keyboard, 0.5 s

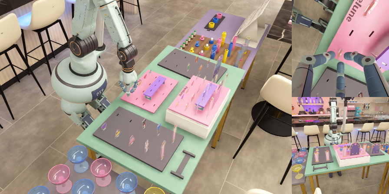R -81 963 1043, -1 100 0, 86 1 -51, 22, tips 0 -22 146, 15 9 146, -14 9 146. Base. Camera 1019, 1 69 72, 100 -1 0

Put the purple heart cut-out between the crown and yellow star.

> a31 r53 s65 z2 thumb 0 2 0 middle -1 0 1
